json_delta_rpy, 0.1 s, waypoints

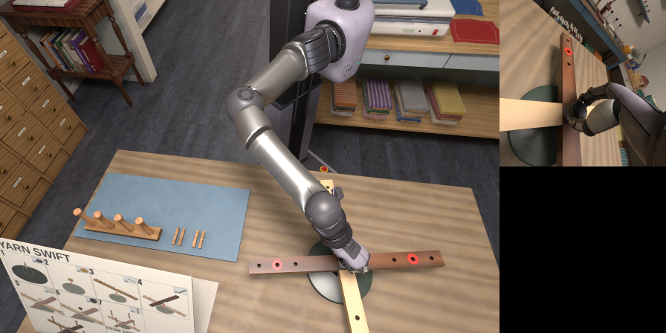R 500 -445 97, -2 0 -100, 98 21 -2, 25, tips 12 21 104, 20 59 105, 5 58 105, -8 34 51. Base. Camera 507 -711 756, -46 33 -83, 64 77 -5

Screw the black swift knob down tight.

{"arm": {"position": {"x": 0.1, "y": 1.3, "z": 0.2}, "rotation": {"roll": 0.5, "pitch": -0.8, "yaw": -31.9}, "grip": 0.12, "thumb": {"thumb_x": 3.5, "thumb_y": 13.6, "thumb_z": -4.0}, "index": {"index_x": -1.4, "index_y": -9.4, "index_z": -2.5}, "middle": {"middle_x": -0.1, "middle_y": -7.9, "middle_z": -2.5}, "ring": {"ring_x": 0.0, "ring_y": 0.0, "ring_z": -1.3}}, "base": {"forward": -0.1, "left": 0.0, "turn_left": 0.0}}
